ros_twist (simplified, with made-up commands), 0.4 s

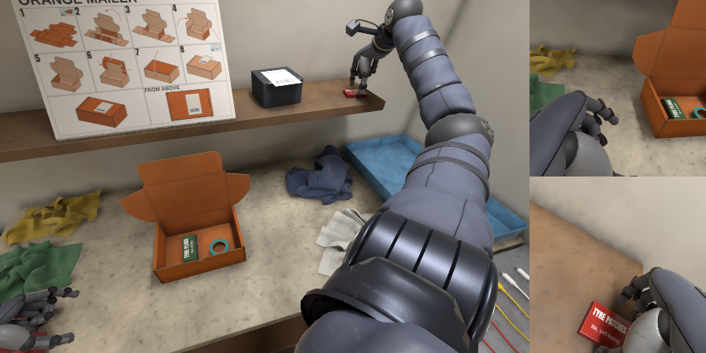R 375 -791 1198, 0 0 -100, 70 -71 0, 38, tips 15 11 124, 15 83 125, 6 44 74, -10 40 66, -22 39 60. L 491 79 972, -26 -64 -72, -93 37 0, 47, tips 15 -4 125, 16 -88 126, 6 -44 74, -10 -41 66, -22 -39 60. Base. Head -48 42. Camera 106 -63 1468, 50 -55 -67, -74 -67 0

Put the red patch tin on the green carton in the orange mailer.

right_twist: {linear: {x: 0.000, y: 0.002, z: -0.031}, angular: {x: 0.00, y: 0.00, z: 0.00}}
right_gripper: {position: 0.039}
right_thumb: {thumb_x: 0.000, thumb_y: 0.000, thumb_z: 0.000}
right_index: {index_x: 0.000, index_y: 0.000, index_z: 0.000}
right_middle: {middle_x: 0.000, middle_y: 0.000, middle_z: 0.000}
right_ring: {ring_x: 0.000, ring_y: 0.000, ring_z: 0.000}
right_little: {little_x: 0.000, little_y: 0.000, little_z: 0.000}
left_twist: {linear: {x: 0.000, y: 0.000, z: 0.000}, angular: {x: 0.00, y: 0.00, z: 0.00}}
left_gripper: {position: 0.047}
left_thumb: {thumb_x: 0.000, thumb_y: 0.000, thumb_z: 0.000}
left_index: {index_x: 0.000, index_y: 0.000, index_z: 0.000}
left_middle: {middle_x: 0.000, middle_y: 0.000, middle_z: 0.000}
left_ring: {ring_x: 0.000, ring_y: 0.000, ring_z: 0.000}
left_little: {little_x: 0.000, little_y: 0.000, little_z: 0.000}
cmd_vel: {linear: {x: 0.000, y: 0.000}, angular: {z: 0.000}}
head: {pan: 0.00, tilt: 0.00}
